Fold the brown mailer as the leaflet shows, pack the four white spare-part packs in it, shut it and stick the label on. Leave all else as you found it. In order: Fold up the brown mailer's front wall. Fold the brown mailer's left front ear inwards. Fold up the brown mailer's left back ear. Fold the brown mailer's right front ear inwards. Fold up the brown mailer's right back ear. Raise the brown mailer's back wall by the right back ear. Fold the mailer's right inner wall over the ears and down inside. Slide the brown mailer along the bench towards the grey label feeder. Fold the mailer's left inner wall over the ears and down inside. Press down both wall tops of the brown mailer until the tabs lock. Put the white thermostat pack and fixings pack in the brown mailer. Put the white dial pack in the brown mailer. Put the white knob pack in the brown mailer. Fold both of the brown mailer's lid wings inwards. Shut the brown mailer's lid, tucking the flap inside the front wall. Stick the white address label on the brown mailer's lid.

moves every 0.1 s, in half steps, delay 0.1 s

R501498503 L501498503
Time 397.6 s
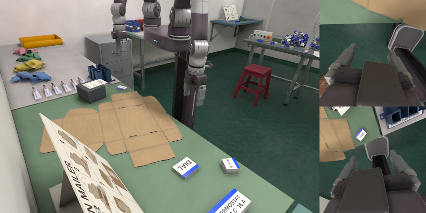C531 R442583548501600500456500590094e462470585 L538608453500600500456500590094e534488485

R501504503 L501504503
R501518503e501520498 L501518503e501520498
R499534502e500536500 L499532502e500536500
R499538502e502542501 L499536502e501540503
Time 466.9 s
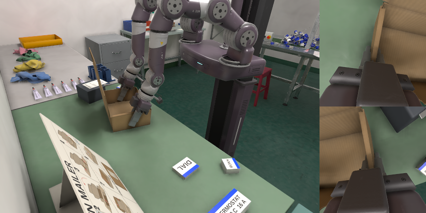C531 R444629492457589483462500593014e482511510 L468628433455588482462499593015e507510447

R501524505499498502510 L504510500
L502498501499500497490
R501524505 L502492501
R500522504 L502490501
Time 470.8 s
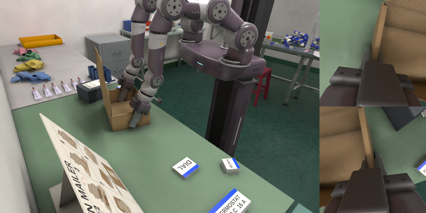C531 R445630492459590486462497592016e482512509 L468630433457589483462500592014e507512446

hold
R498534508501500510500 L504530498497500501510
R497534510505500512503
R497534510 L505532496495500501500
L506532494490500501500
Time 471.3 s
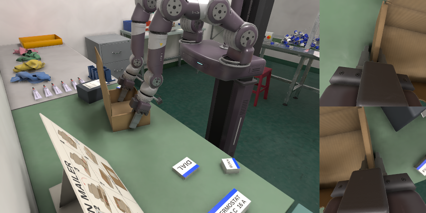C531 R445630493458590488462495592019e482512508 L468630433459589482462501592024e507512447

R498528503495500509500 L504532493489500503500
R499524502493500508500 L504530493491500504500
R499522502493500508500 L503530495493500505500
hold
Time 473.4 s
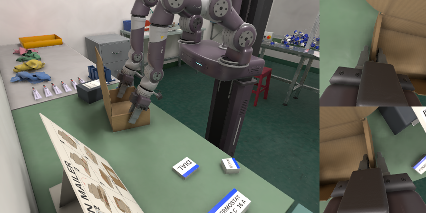C531 R444620492462591482461502592026e485502513 L468619433457589484462498593026e511501447

L503482502503500499500
R500494500501500498530e509502508 L501494498502500501540e499500497
R499468506502500489500e520482525 L507466488504500498540e499496497
R501434514501502478500e512480519 L521434475507500492537e540442484
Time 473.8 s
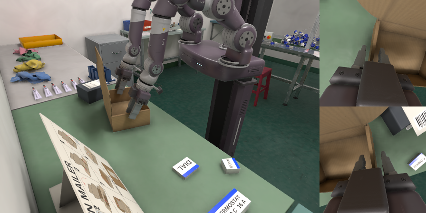C531 R444615492467593483462504592056e488498516 L468615432458590486462497593066e514497446

R500438528501512478500e516462537 L544442452503496490500e531460486
R501468542499526481500 L564476426498492487500
R498490552502532485500 L570496416499492486500
R497498554502534485500 L572500412499492486500
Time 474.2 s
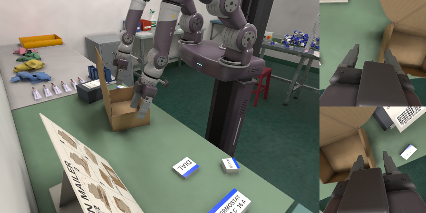C531 R444607500479597487477508597056e489492523 L480607419467593485458499591075e522488437

R498500555502534485500 L573500411497490485500
R500498556503532488500 L573498415498490487500
R500498544502526492500 L559500435499494490500
R500498528503516495500 L540500459500496493500
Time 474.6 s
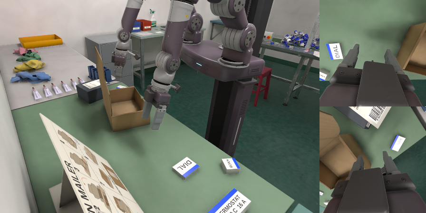C531 R443606511485599492501508600056e487491528 L493607402476596483453504588075e529487427

R501498519502512497500 L529500466500496496500
R499498518500510496500 L527502469500496496500
R499498518500510496500e496502507 L528502472500498496500e503500474
R501500519502510497500 L527500474500498496500
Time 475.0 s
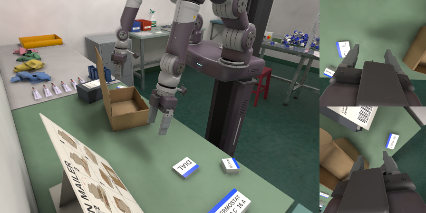C531 R443606515488599494509507599056e486491530 L498607396480596483452505587075e531487423

R501500526502516497500 L534498462500496496500
R500500539502524492500 L555500437501494491500
R499496550503532488500 L569498417503492490500
R499498553503534488500 L575498412504492489500
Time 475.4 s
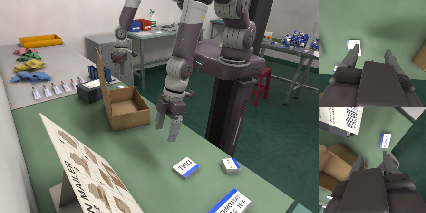C531 R443606522494600497527505596056e484492534 L508607383485598484448506585075e537488415

R499510550503530490500 L574496413506492490500
R499530546505526491500 L574496413506490490500
R501550533504518493500 L571496414506490490500
R502564517 L574498413508492491500
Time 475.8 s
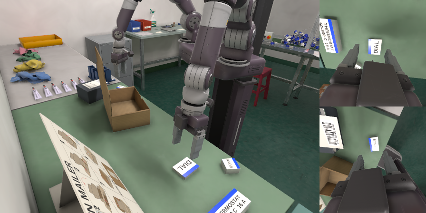C531 R442612531500600500545500590056e480497538 L523606365493599489443506582075e546491405

R501558505500502500500 L572498412508492493500
R502530501 L571498414508492493500
L573498415508492493500
L573500415507492495500
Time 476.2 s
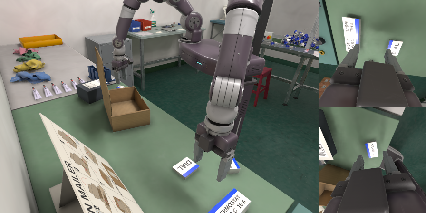C531 R442620532501600500546500589056e476503537 L538606346498600496439502579075e556499395

L560516429506494497500
L538544455504496498500
L517550480
L506528494
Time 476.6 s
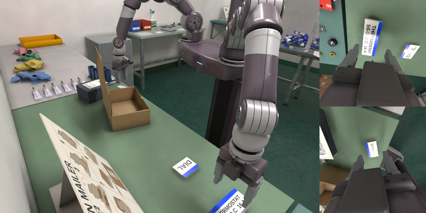C531 R442620532500600500545500589056e477503537 L548614335500600500437500577075e560512387

hold
hold
hold
hold
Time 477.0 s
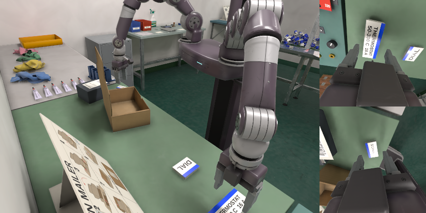C531 R442620532500600500545500589056e477503537 L548615335500600499437500577075e560513387

hold
R501500505 L500496504
hold
hold
hold
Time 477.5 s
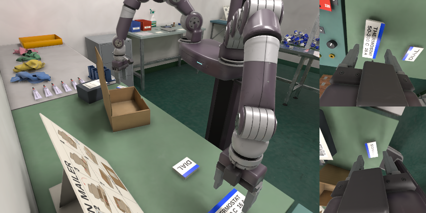C531 R442620532500600500545500589056e477503538 L547614335500600499437500577075e560512387

R500522500499500502497 L505534499500500500497
R501546498499500502496 L506570497502500501500
R501554498 L504584498
R500548500500500500497 L500576500500500500497
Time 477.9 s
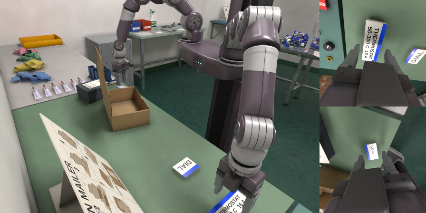C531 R442626532500600500545500589052e474509537 L548624334500600501437499577072e560523385

R501530503 L501548503
R501512503499500502497 L501518503497500501497
hold
R503498502500500500497 L501498503498500499497
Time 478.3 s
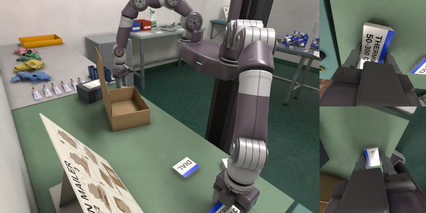C531 R442632532500600500545500589046e473513537 L548633334500600501437499577066e560529384

R502498501
R499500502500500500497 L501498503500500500497
hold
R501498503499500502497 L502498501500500500497
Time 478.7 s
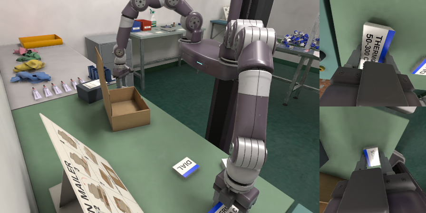C531 R442632532500600500545500589040e473513537 L548633334500600500437500577060e560529384

R501500503
R502500501500500500497
R502500501
hold
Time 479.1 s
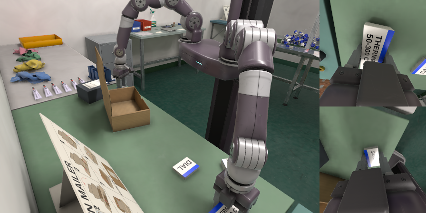C531 R442632532499600500545500589035e473513537 L548633334500600500437500577058e560529384

hold
R501488503498496499500 L501464503500502500500
R501472503500492500500 L501428503500504500500
R501458503500488500500 L501400503499506502500
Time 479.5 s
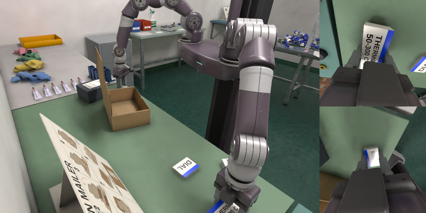C531 R442631532500600500544500590035e473512537 L548629334500600500437500578058e560527384

R501450503500486500500 L499394506500506500500
R501448503500484500500 L483404525500506500500
R499448502500484500500 L465424549500506500500
R499446502501484498500 L450456570500506500500
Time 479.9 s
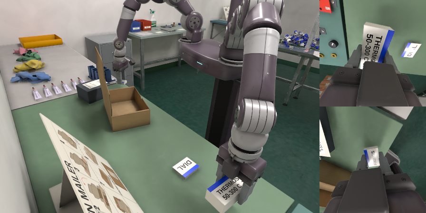C531 R442619532499600500532500595035e477502538 L544607339500600499441500581058e559505391

R502446501499482497500 L439482585503506499500
R502450497498482499500 L434494589503506499500
R503454490500482500500 L434496589502506501500
R507464481500482500500e525482489 L436496590
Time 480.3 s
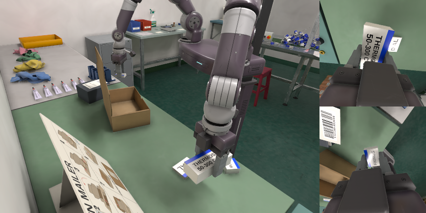C531 R442608530500600500519500598035e482494538 L531605357500600500445500583058e550496399

R512474472500482500500e522490485 L436496590500504500500
R515484462500482500500e515494479 L436498590500506500500
R513490454500482500500e509496473 L434496589502506501500
R515498451500482500500e505502471 L434498589502506501500
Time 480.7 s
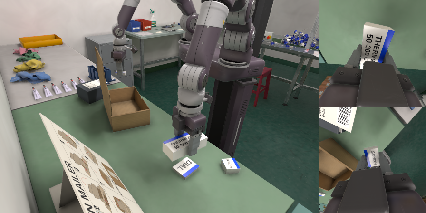C531 R445604522499600500506500600035e486492533 L517605376500600500448501585058e541492409

R516498449498484499500e507502472 L435498587502506501500
R518498450498484499500e507502472 L434496589502506501500
R517498452500484500500e507504472 L434498589502506501500
R515498451500482500500e508504470 L434498589502506501500
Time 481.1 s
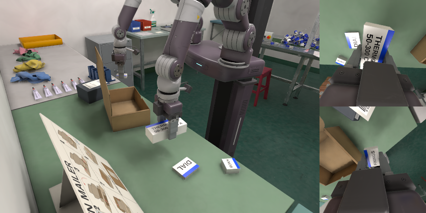C531 R448604511500600500493500600035e488492527 L502605394500600500452500588058e531490420

R517498452498482499500e507504472 L435498587502506501500
R518498450498484499500e507504472 L434498589
R518498450500484500500e507506472 L435498587500504500500
R515500451500484500500e507508472 L435498587499506502500
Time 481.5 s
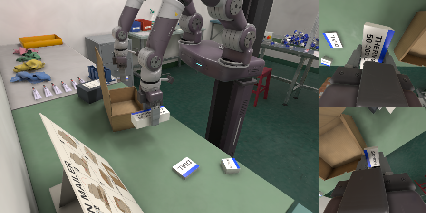C531 R451604500500600500480500598035e490493520 L488605413501600500455501589058e522490432

R515498451497484501500e507508472 L435498587501506503500
R517498452497484501500e509506473 L435498587502506501500
R517498452500484500500e507508472 L434498589502506501500
R516504453500484500500 L433498588502506501500
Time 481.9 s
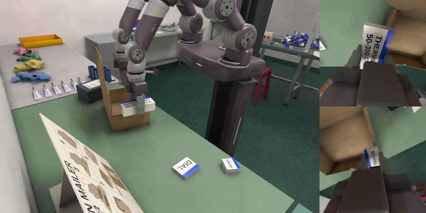C531 R454604489500600500469500595035e492494514 L474605431501600500459501591058e515493443

R514510460498486499500 L435500585502506501500
R508516475498492499500 L448516569
R505522491 L464528551501502503500
R503514499 L482522527501502503500
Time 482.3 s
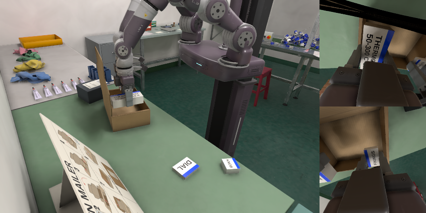C531 R456608483501600500462500593035e492498510 L463609446501600500462500592058e509500452

R502504501499500502500
hold
hold
hold
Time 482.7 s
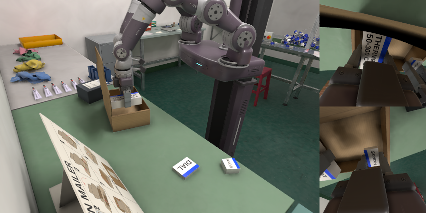C531 R456609483500600500462500593035e492498510 L462610447500600500462500593058e508501453

hold
R502536501 L500536500
R503572502 L501572498
R503584502501500498500 L501586498
R502576501 L500578500
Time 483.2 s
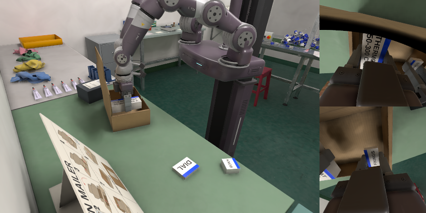C531 R456619483500600500462500593035e488507507 L462620447500600500462500593058e504510452

R502562501 L503562502
R503542502 L503542502
R503522502 L503520502
L503504499
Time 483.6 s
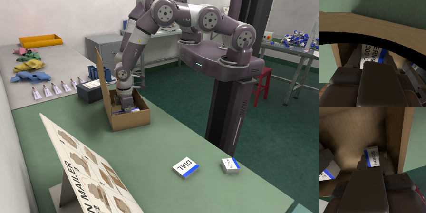C531 R456631483501600500462500593035e486515505 L462632447500600500462500593058e502518452

hold
hold
R502500501500500500510 L502498501500500500508
hold
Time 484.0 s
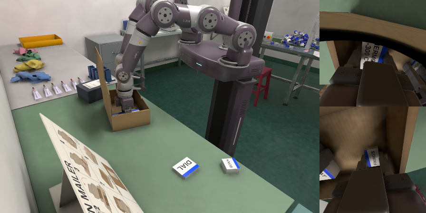C531 R456631483501600500462500593035e486515505 L462632446500600500462500593059e502518452

hold
hold
R503492499499500502500 L502494501
R503462499494500510500 L502466501
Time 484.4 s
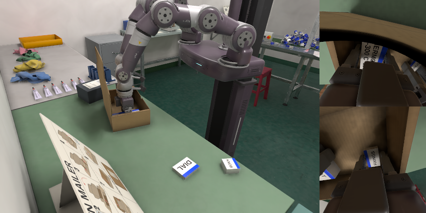C531 R456631483500600500462500593045e486515505 L462632447500600500462500593066e502518452

R502428501487500518500 L502432501
R502404501481498524500 L502408501
R501400503479498527500 L505402499500500500513
R491416508483492525500 L518414481500498500500
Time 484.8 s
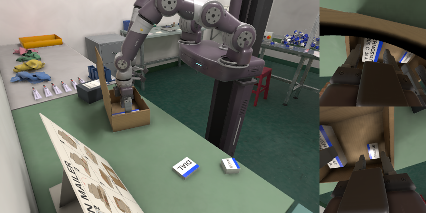C531 R456614484483598487461505592045e494498512 L462615446499600500462500593078e507504452

R478438517489484523500 L536436458498494499500
R467460525495476525500 L552464438497490501500
R463474532502474524500 L566488427499490502500
R461480535505472524500e487488522 L571498421499490502500e519486472
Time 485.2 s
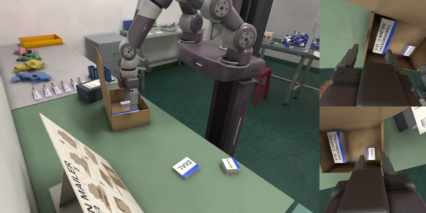C531 R450604488469593479447501585045e497490519 L472606435498600499457500590079e515494445

R462482538506472525500e483490520 L572500419497488501500
R459482539507474527500 L571498421498488503500
R460480537509476528500 L573498422498490503500
R463480536510476527500 L573500422496488502500
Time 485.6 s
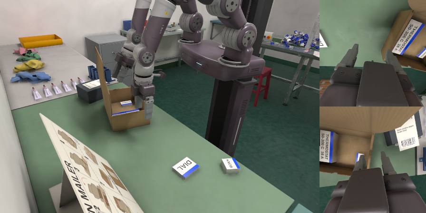C531 R441600496456587477432485572045e495489524 L487606418496600498450499586079e522489435

R463480536513478526500 L571500421497488501500
R462482533514478527500 L570500420497490501500
R463480527514478524497 L570500420496490502500
R468480519511474518500 L571500421496488502500
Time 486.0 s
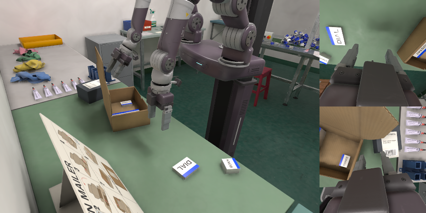C531 R433596503445580476425465557042e493489528 L502606400494600496443499582079e531488424

R475482511507472508497 L571498421497488501500
R483486506501468498500 L570498423497490501500
R488490505497466489497 L568504424496490502500
R491490504496466486500 L560526433496490502500
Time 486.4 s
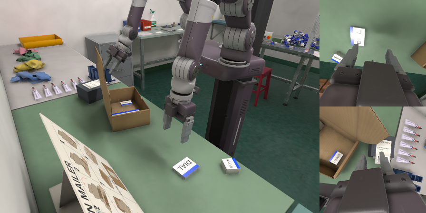C531 R428593505451580465415463537036e489487534 L517606384492600495437499577079e541488414

R491490504496464484500 L550548446497492501500
R491490504496464484500 L531564467
R491492504493466484500 L512566488498498499500
R491490504491466483500 L504544500
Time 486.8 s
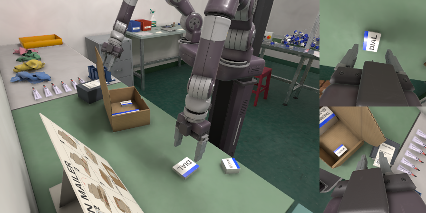C531 R425591505467582454406472518036e483486538 L523617376492600494434499575079e544495406

R493490505491468483500
R490488506489468482500
R488488505487468483500
R489488503487470483500
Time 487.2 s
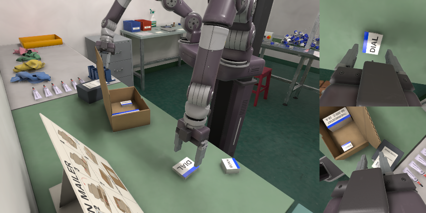C531 R422589505493580441401486493036e475494543 L524621376493600494434500575079e543500404

R489488503485472482500
R487488502483472481500
R487488502483472481500
R487488499481474482500
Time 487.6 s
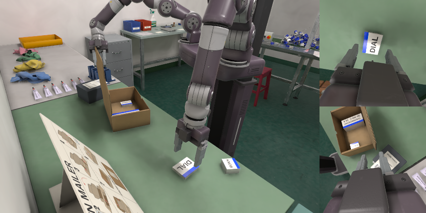C531 R419586505517573434404498473036e467508546 L523621376493600493434500575079e543500404

R489488498481478482500
R496492500485486489500
hold
hold
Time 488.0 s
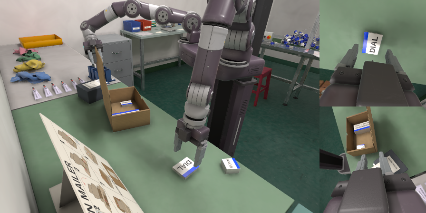C531 R417585505531565430407503462036e463522547 L523621376493600493434500575079e543500404

R503498499500500500500
hold
R500498500
hold
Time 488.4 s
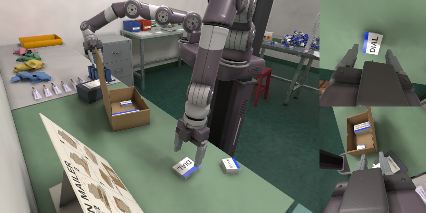C531 R417585505531565430407503462036e463523547 L523621376493600493434500575079e543500404

hold
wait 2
R504498500
hold
hold
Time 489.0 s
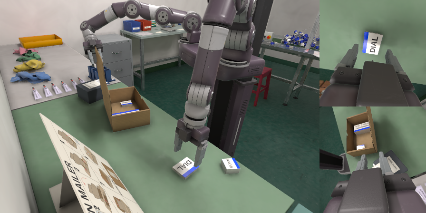C531 R417585505531565430407503462036e463522547 L523621376493600493434500575079e543500404

hold
L503522499499500502497
L505544499499500502496
L504552500500500500497
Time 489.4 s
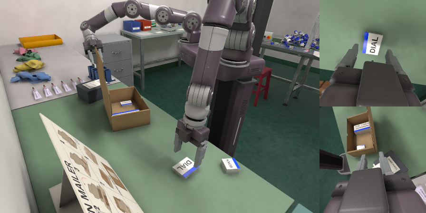C531 R417585505531565430407503462036e463522547 L524624376492599493434500575075e542504402

L502546501
L502530501499500502497
L502512501
L502500501500500500497
